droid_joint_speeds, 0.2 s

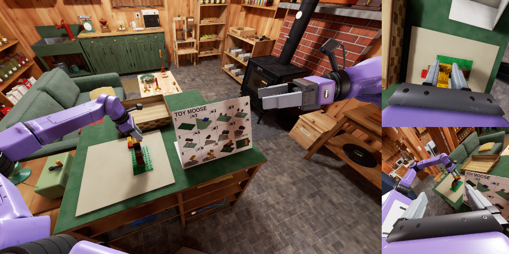R joints 113 60 88 98 140 72 -60, 490 -105 1314, -1 94 -33, 95 -10 -30, 94. L joints 109 71 63 93 85 79 -62, 544 374 995, 17 -26 -95, -83 -56 0, 30. Torso joints 803. Base. Camera 130 18 1522, 70 15 -70, 21 -98 0

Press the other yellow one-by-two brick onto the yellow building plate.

[0.00, -0.01, 0.00, -0.01, 0.00, 0.00, 0.00, 0.00, -0.03, -0.01, -0.01, 0.01, 0.01, -0.05, 0.03, 1.00, 0.000, 0.000, 0.000, 0.00]
